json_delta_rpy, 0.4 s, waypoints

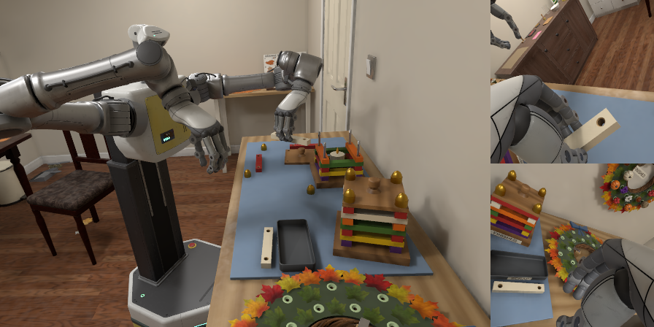R 544 -342 260, 0 0 -100, 98 -17 0, 30, tips 15 28 134, 25 73 135, 7 74 135, -11 74 132. L 575 49 192, 0 0 -100, 26 97 0, 19, tips 15 -32 134, 25 -67 135, 7 -66 135, -11 -65 132. Base. Camera 954 -881 558, -46 78 -42, 88 47 -8

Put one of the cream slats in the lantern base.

{"right": {"position": {"x": -0.1, "y": 0.4, "z": -0.2}, "thumb": {"thumb_x": -0.1, "thumb_y": 0.1, "thumb_z": 0.0}, "index": {"index_x": 0.0, "index_y": -0.1, "index_z": 0.0}}, "left": {"position": {"x": 62.9, "y": 83.7, "z": 24.7}, "rotation": {"roll": -0.1, "pitch": -0.5, "yaw": 25.1}, "grip": 0.04, "thumb": {"thumb_x": 1.5, "thumb_y": -21.6, "thumb_z": -7.3}, "index": {"index_x": -1.3, "index_y": 12.5, "index_z": -4.1}, "middle": {"middle_x": 0.0, "middle_y": 6.6, "middle_z": -3.0}, "ring": {"ring_x": 0.1, "ring_y": 4.3, "ring_z": -1.7}}}
